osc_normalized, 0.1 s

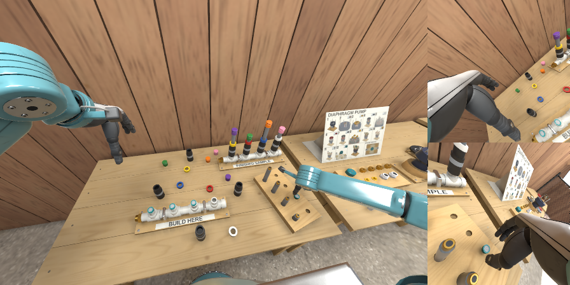R 378 -453 108, 0 0 -100, 37 -93 0, 45, tips 15 17 124, 22 77 125, 4 76 125. L 440 172 440, 0 0 -100, -100 0 0, 96, tips 15 12 123, 21 -106 124, 4 -106 125. Base. Camera 121 -15 702, 72 -13 -68, -17 -98 0

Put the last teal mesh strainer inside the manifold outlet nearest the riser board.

[0.002, -0.015, -0.049, 0.007, 0.001, -0.012, 0.07, 0.000, 0.000, 0.000, 0.000, 0.000, 0.000, 0.000, 0.000, 0.000, 0.000, 0.000, 0.000, 0.000, 0.000, 0.000, -1.00, 0.000, 0.000, 0.000, 0.000, 0.000, 0.000, 0.000, 0.000, 0.000, 0.000, 0.000, 0.000]
